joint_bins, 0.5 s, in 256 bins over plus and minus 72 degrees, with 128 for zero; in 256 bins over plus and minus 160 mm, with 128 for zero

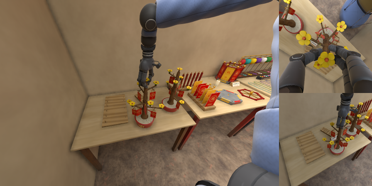R joints 137 36 -121 117 -72 32 38, 658 -179 396, 0 0 -100, -62 79 0, 14, tips 0 -19 176, 15 18 177, -15 17 178. Torso joints 556. Base. Head -12 37. Camera 141 -23 726, 78 -17 -60, -21 -98 0

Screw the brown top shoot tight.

124 130 134 128 123 127 219 1 128 128 128 128 128 128 128 128 128 128 128 128 128 128 128
